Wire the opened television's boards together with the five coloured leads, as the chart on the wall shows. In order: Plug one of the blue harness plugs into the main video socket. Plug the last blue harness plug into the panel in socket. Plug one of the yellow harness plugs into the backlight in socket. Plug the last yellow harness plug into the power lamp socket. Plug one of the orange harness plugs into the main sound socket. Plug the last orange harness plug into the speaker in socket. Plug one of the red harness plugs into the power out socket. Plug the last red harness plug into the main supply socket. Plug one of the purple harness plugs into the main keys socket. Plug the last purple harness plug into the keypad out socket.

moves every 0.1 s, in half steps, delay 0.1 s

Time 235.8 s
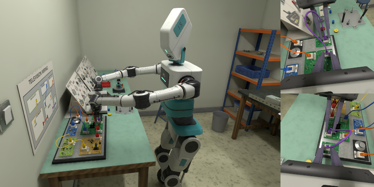C522 R425667554512582444402502481026e481604630 L428667534491581558599500516026e502597467

hold
R497490508 L501486490e503484492
R494470523 L504464473e504472479
R491446537 L507438456e514464463
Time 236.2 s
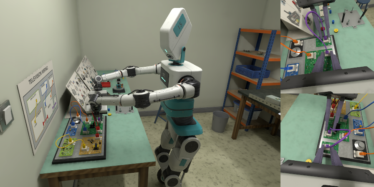C522 R424665556512582444402502481026e481603631 L428665533491581557599500516026e502596466

R490430547 L510418442
R489418551 L510404439
R491418551 L510400448e518450470
R500414542500500500524 L510392462500500497524e518444482
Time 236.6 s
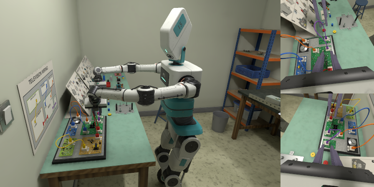C522 R422649566512582444402501481026e481597637 L430646520490581558599500516026e506587457

R514410534500502500500 L516388476e514446489
R533414527 L525388483e523448483
R549422524500502500500 L538394484500502500500e530448476
R566436527 L559410480
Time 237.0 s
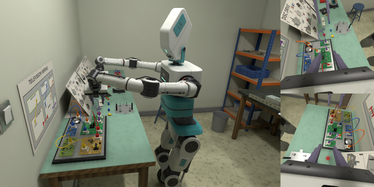C522 R427630573510582444402501483050e484588645 L434622515491581557599500516050e511575453

R579450528 L583432476
R586466530499500499500 L600460470
R592480530e555498575 L609488468499502499500e583496428
R595494530499500499500e559498571 L610510469e586506434
